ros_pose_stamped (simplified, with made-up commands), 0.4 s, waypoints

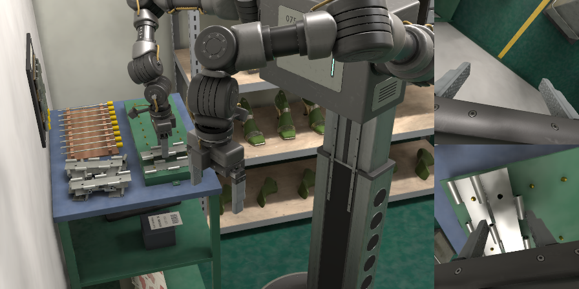R 283 -452 73, 0 0 -100, -42 -91 0, 60. L 599 185 415, 0 0 -100, 0 100 0, 110. Base. Camera 1184 882 1105, -54 -64 -54, -75 66 -2
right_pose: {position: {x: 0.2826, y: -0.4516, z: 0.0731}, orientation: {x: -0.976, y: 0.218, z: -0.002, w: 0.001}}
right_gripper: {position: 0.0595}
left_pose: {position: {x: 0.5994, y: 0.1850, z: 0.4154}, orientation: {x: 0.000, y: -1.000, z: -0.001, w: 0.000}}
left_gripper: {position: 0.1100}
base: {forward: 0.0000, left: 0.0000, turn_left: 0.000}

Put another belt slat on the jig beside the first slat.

right_pose: {position: {x: 0.2817, y: -0.4507, z: 0.0657}, orientation: {x: -0.974, y: 0.225, z: 0.000, w: 0.001}}
right_gripper: {position: 0.0485}
left_pose: {position: {x: 0.6003, y: 0.1855, z: 0.4149}, orientation: {x: 0.000, y: -1.000, z: 0.000, w: 0.000}}
base: {forward: 0.0002, left: 0.0000, turn_left: 0.001}
